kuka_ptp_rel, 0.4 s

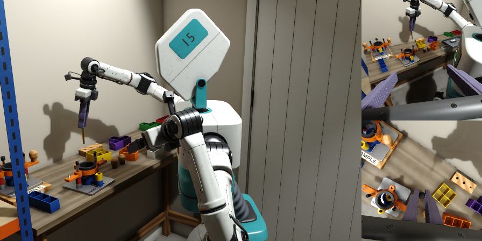R joints 114 44 -87 84 -84 104 53, 532 -278 1052, 20 -5 -98, -22 -98 0, 14. L joints 4 68 63 131 -36 91 3, 236 232 1148, 32 -83 -46, -89 -43 16, 128. Torso joints 269. Base. Camera 234 1264 1515, -8 -96 -28, -100 8 0

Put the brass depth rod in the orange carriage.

R: PTP_REL {A1 -0.83, A2 -10.04, A3 -2.77, A4 -0.23, A5 0.62, A6 -3.11, A7 16.53}
R: GRIP(0.0)
L: PTP_REL {A1 0.13, A2 0.44, A3 -0.02, A4 -0.20, A5 0.18, A6 -0.18, A7 0.09}
SET_torso({t1 -1.8})
